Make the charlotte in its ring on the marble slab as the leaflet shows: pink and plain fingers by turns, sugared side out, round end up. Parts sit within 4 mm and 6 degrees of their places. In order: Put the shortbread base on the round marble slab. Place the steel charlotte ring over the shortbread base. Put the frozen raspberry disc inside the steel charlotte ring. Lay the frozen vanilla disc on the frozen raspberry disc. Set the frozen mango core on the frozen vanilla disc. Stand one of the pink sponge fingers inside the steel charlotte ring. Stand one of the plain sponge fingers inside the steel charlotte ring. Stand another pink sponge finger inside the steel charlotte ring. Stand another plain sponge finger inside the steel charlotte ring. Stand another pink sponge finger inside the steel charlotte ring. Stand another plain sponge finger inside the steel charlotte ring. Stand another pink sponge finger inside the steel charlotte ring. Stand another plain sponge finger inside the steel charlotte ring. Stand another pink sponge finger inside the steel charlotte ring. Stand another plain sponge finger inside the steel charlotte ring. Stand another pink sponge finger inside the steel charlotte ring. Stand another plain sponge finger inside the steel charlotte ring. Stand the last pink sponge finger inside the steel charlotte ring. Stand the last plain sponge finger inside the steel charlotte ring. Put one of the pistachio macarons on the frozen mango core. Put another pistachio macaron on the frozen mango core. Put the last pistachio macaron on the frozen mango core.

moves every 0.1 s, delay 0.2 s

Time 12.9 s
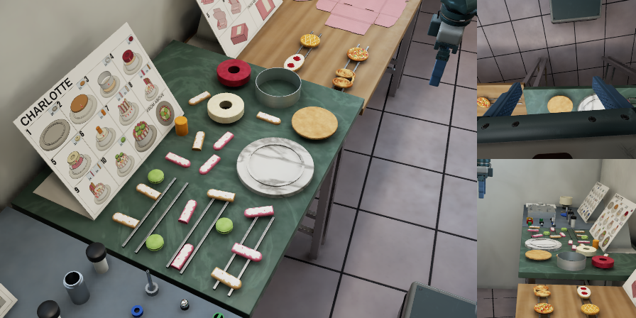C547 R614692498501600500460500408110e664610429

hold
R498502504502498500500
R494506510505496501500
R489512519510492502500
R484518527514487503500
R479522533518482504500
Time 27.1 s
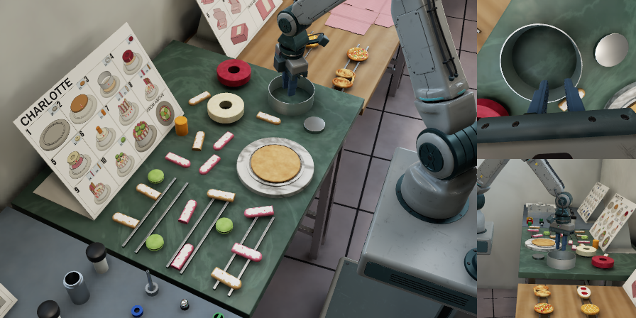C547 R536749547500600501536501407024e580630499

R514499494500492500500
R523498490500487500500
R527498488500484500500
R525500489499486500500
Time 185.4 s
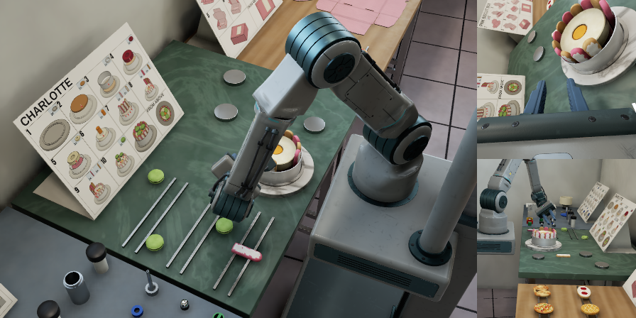C547 R496737467504552585561566457031e533629431

R446517482473516533500
R446517480471518530500
R447518480469520528500
R448518480468521525500
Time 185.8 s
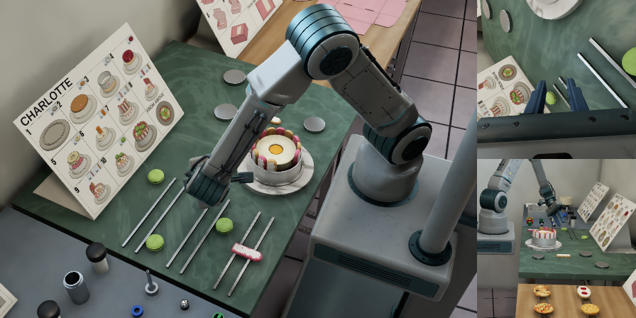C547 R474744460486575564514566426031e533628434

R451517481469520521500
R456516483472519517500
R467515487478515512500
R478512491484510507500
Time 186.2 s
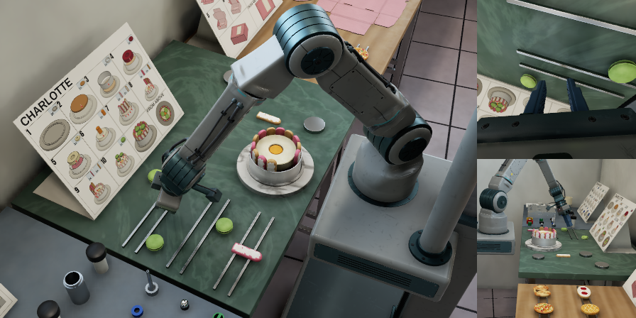C547 R453750452471589536472528408031e527631439

R489507495491505504500
hold
hold
hold
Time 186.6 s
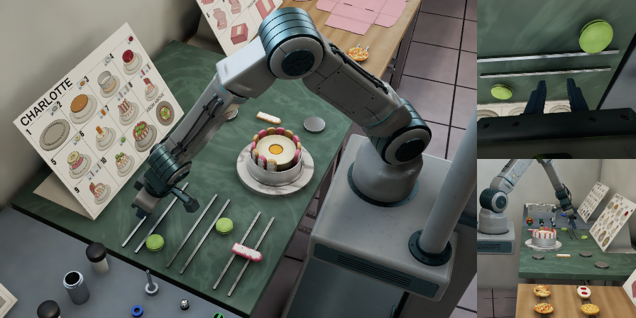C547 R443755449464591520455501411031e521635443

B499500500
B493500500
B482500500
B469500500
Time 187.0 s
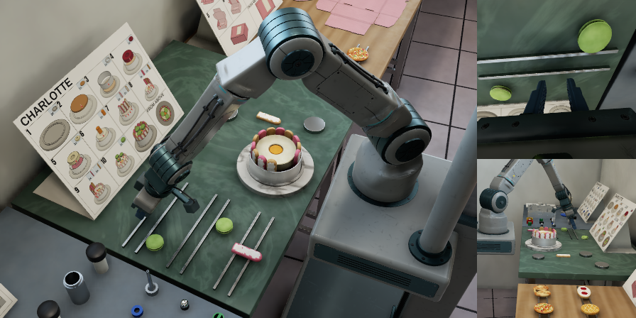C547 R443755448463591519455501411031e521635442

B456500500
B446500499
B438500499
B434500499
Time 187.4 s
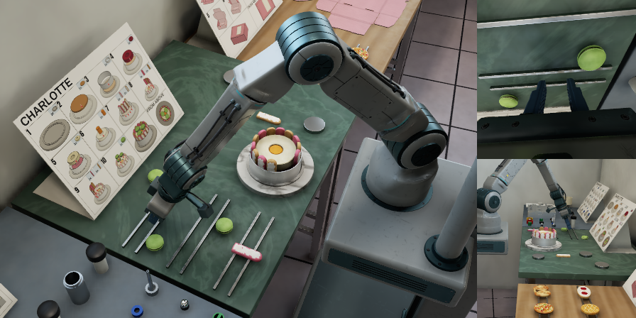C547 R453755444463591519455501411031e531635438

B431500499
B432500499
B435500499
B442500499
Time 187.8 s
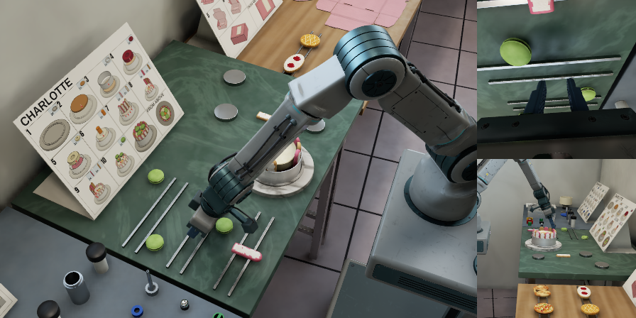C547 R477755434463591519455501411031e555635427

B450500500
B461500500
B473500500
B486500500
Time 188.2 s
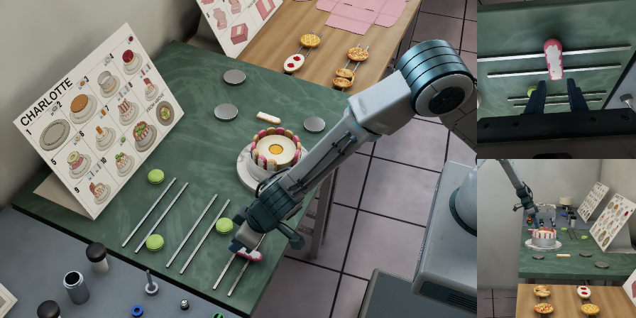C547 R499755424463591520455501411031e578635418

hold
hold
hold
hold
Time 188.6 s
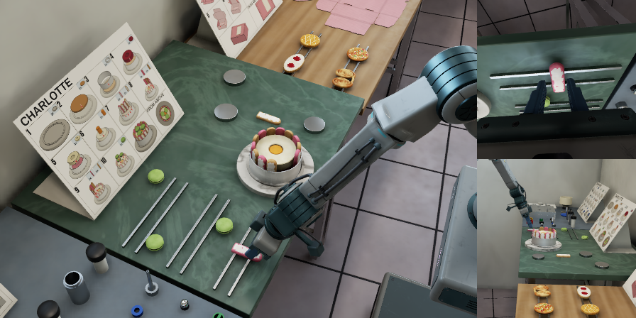C547 R506755421463591520455501411031e585635415

hold
hold
R501504499
R502508497500499499500
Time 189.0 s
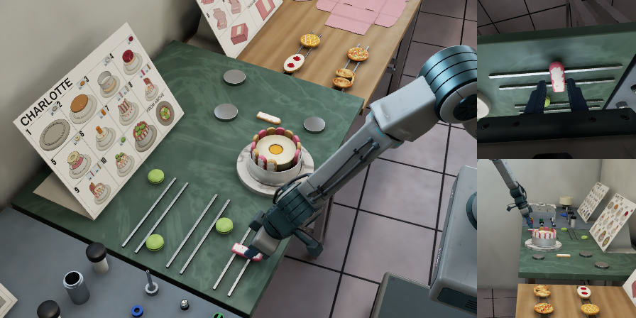C547 R506755421463591520455501411031e584635415

R501510497
R500510499
R500509500
R501507500
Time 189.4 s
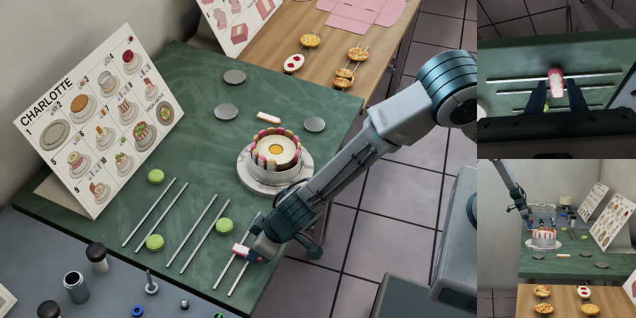C547 R506758420464591519456501410031e583636414

R500504500
hold
hold
R500499500500500500490
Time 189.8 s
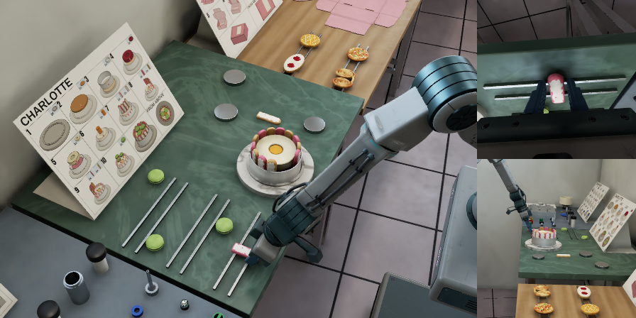C547 R506761420464591519456501410031e582638413

hold
hold
hold
hold
hold
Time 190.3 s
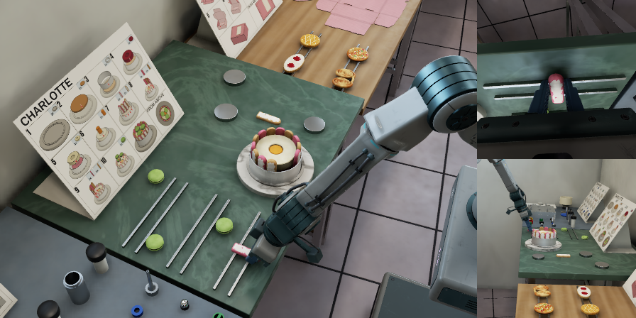C547 R506761420464591519456501410022e582638413

R501493501
R502485504502498499500
R505480511508491496500
R508480518514484491500
R511480526520477486500
